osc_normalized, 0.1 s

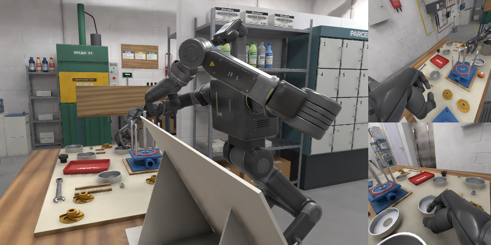R 465 -236 29, -19 69 -70, 94 34 8, 7, tips 15 31 124, 16 62 125, 6 44 74, -10 40 66, -22 39 59. L 438 249 233, -17 -30 -94, -87 50 0, 2, tips 18 -34 107, 18 -59 108, 7 -44 74, -10 -40 66, -21 -39 60. Base. Camera 647 971 343, -35 -92 -16, -93 36 1

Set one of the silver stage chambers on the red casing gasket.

[0.000, 0.000, 0.000, 0.000, 0.000, 0.000, 0.99, 0.000, 0.000, 0.000, 0.000, 0.000, 0.000, 0.000, 0.000, 0.000, 0.000, 0.000, 0.000, 0.000, 0.000, 0.000, 0.000, 0.000, 0.000, 0.000, 0.000, 0.000, 0.96, 0.000, 0.000, 0.000, 0.000, 0.000, 0.000, 0.000, 0.000, 0.000, 0.000, 0.000, 0.000, 0.000, 0.000, 0.000, 0.000, 0.000, 0.000]
